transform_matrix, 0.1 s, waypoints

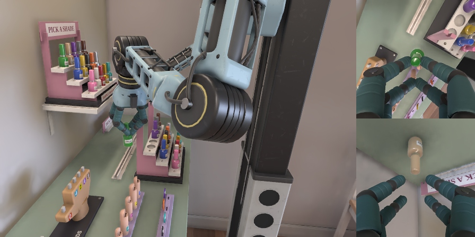R 387 -474 99, 49 -32 -81, 54 84 0, 29, tips 18 -23 131, 19 23 131, -19 22 131, -19 -22 131. L 300 67 220, 10 -15 -98, -87 -49 -1, 8, tips 19 13 131, 19 -12 131, -19 -6 128, -19 6 128. Base. Camera 127 686 511, 5 -93 -37, -100 -8 6
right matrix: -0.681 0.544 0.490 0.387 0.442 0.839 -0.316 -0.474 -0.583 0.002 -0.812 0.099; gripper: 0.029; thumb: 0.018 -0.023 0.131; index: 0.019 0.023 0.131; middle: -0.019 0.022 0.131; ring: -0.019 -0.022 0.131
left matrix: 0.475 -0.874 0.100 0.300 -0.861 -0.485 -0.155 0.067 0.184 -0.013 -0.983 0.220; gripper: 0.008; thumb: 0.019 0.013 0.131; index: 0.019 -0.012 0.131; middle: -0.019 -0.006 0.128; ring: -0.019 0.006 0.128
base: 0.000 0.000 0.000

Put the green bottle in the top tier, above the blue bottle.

right matrix: -0.681 0.544 0.490 0.386 0.443 0.839 -0.316 -0.475 -0.583 0.002 -0.812 0.100; gripper: 0.030; ring: -0.019 -0.022 0.130
left matrix: 0.899 -0.421 0.124 0.221 -0.416 -0.907 -0.065 0.023 0.140 0.007 -0.990 0.212; gripper: 0.000; thumb: 0.019 0.001 0.126; index: 0.019 0.008 0.122; middle: -0.019 0.005 0.123; ring: -0.019 -0.005 0.123
